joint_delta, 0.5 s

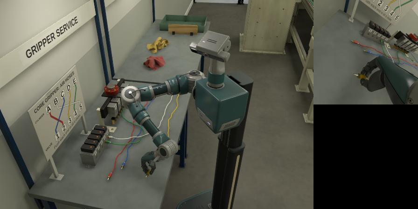R joints 87 12 -118 115 -117 102 -9, 409 -12 59, 7 4 -100, 49 -87 0, 8, tips 15 33 124, 24 56 126, 6 57 125, -10 42 56, -22 42 51. Torso joints 762. Base. Camera 722 897 1164, -31 -75 -58, -91 41 -4

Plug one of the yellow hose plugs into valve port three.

R520614494423623485601492t502518494i498491497m500493497r500500500l500500500 B500500500
